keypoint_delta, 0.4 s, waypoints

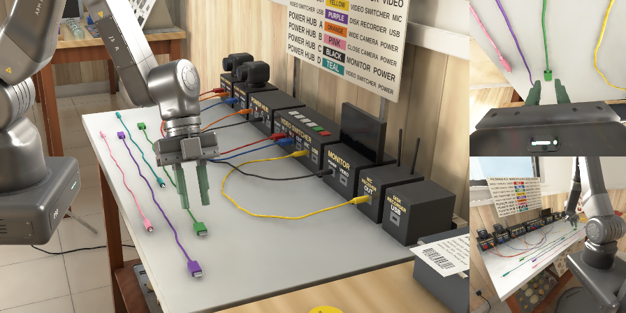R -76 482 910, 16 89 -42, 93 0 36, 28. Camera 534, 0 40 92, 100 0 0

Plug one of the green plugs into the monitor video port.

R508537487498500500499500497
